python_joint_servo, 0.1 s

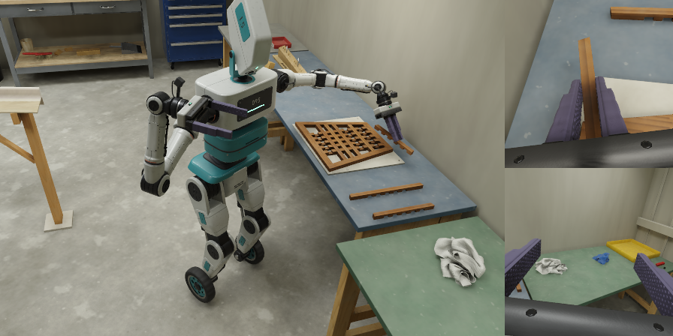R joints 34 56 46 128 -87 89 11, 391 -354 492, 90 43 -7, 43 -90 -1, 128. L joints 1 75 9 76 -81 58 -37, 527 596 100, 67 -18 -72, -26 -97 0, 19. Torso joints 383. Base. Camera 1180 -1145 1130, -54 60 -58, 72 69 4
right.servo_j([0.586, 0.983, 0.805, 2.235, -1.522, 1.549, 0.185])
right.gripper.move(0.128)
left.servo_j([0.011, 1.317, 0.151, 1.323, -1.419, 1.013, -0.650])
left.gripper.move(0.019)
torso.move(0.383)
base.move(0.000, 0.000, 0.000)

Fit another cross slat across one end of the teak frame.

right.servo_j([0.585, 0.981, 0.807, 2.236, -1.523, 1.551, 0.185])
left.servo_j([-0.161, 1.275, 0.411, 1.268, -1.369, 1.156, -0.844])
left.gripper.move(0.000)
